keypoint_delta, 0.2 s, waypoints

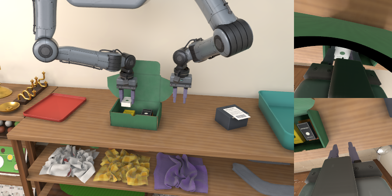R 159 522 1081, 0 100 0, 99 0 -16, 35. L -92 575 1173, 0 100 0, 98 0 -17, 47. Base. Camera 1544, 1 43 90, 100 -1 0

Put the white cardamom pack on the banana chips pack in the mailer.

R500500500 L500527499495500501504500500 B500500500
